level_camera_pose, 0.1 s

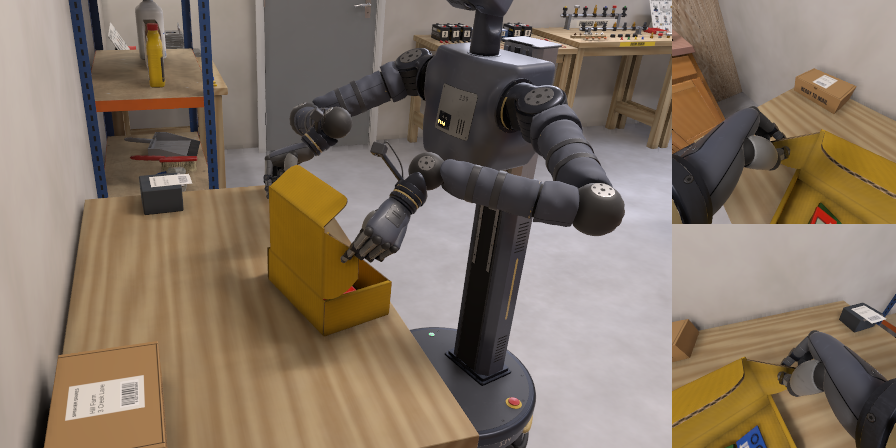R -122 574 1301, -18 78 -60, -96 0 29, 0, tips 11 44 122, 16 54 126, 7 44 64, -10 41 56, -22 41 52. L 44 578 1035, -61 78 10, 17 1 99, 0, tips 12 -46 122, 16 -57 126, 7 -45 63, -10 -42 56, -22 -42 51. Base. Camera 778, 2 45 90, 100 -4 0
R469643575482578440404500529000t500500500i500500500m500500500r500500500l500500500 L511644509439578510517501599000t500500500i500500500m500500500r500500500l500500500 B500500500

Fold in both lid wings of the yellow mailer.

R474644572474575440408500540000t508514495i504478490r500501499l500501499 L510645514434575504506500600000t508488495i505523491m500501500r500499500
